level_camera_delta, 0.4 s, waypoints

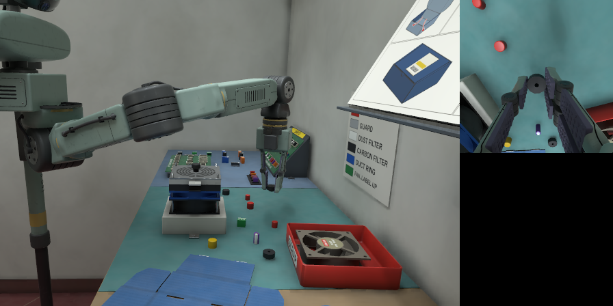R 120 271 909, 1 100 0, 95 0 -32, 23. Base. Camera 366, 1 21 98, 100 -3 0

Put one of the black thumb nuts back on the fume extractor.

R456462502499410500491
